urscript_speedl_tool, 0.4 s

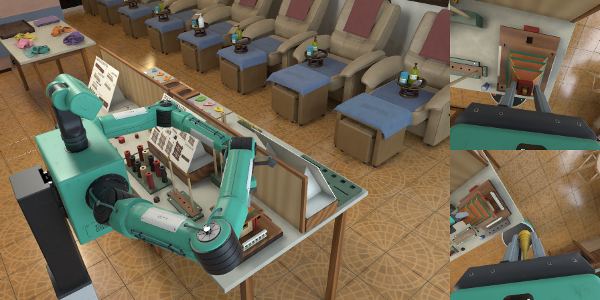R 7 885 982, 0 100 1, 30 0 -96, 25. L -28 1080 1264, 0 100 0, 60 1 -80, 37. Base. Camera 2166, -4 57 82, 100 7 0

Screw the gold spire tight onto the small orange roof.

speedl(in_tool([0.034, -0.186, 0.092, 0.00, 0.01, -0.60]), a=5) # right
rq_move(211) # right
speedl(in_tool([-0.004, -0.025, -0.094, 0.00, 0.00, 0.00]), a=5) # left
rq_move(148) # left
set_base([0.000, 0.000, 0.000])
